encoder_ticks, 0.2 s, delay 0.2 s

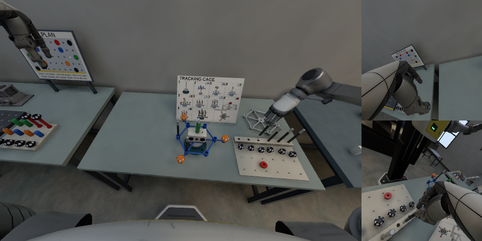R joints 63 76 -86 67 -44 85 55, 549 -448 983, 0 0 -100, -45 89 0, 3, tips 17 43 134, 25 62 134, 6 62 132, -11 43 72. L joints 89 104 -60 134 85 -92 81, 502 416 1313, 0 0 -100, -87 -49 0, 35, tips 13 -16 134, 16 -87 136, 7 -47 80, -11 -43 71. Torso joints 787. Base. Camera 131 1 1481, 64 2 -77, 3 -100 0
2765,2918,1075,2808,1547,3015,2679,3,17,43,134,25,62,134,6,62,132,-11,43,72,3062,3226,1367,3574,3014,1005,2968,35,13,-16,134,16,-87,136,7,-47,80,-11,-43,71,787,0,0,2048

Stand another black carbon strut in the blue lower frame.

2819,2881,1094,2903,1534,2970,2823,1,19,50,132,24,58,133,6,59,130,-11,43,71,3062,3226,1367,3573,3014,1005,2968,35,13,-15,134,16,-87,136,7,-47,80,-11,-44,71,787,0,0,2048
